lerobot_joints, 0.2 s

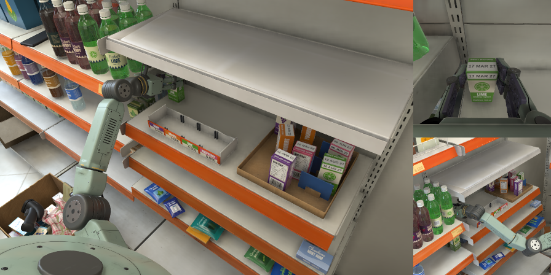R joints -54 91 52 65 84 55 19, 974 180 854, 87 -41 -29, -42 -91 0, 51. Torso joints 281. Base. Camera 70 -172 1417, 72 19 -67, 22 -97 -4
{"j1.pos": -54.3, "j2.pos": 91.2, "j3.pos": 51.6, "j4.pos": 65.1, "j5.pos": 84.5, "j6.pos": 55.1, "j7.pos": 19.3, "grip.pos": 42, "t1.pos": 281.0, "forward.pos": 0.0, "left.pos": 0.0, "turn_left.pos": 0.0}

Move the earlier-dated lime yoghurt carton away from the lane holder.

{"j1.pos": -54.3, "j2.pos": 91.1, "j3.pos": 51.6, "j4.pos": 65.1, "j5.pos": 84.5, "j6.pos": 55.0, "j7.pos": 19.3, "grip.pos": 55, "t1.pos": 281.0, "forward.pos": -0.1, "left.pos": 0.0, "turn_left.pos": 0.0}
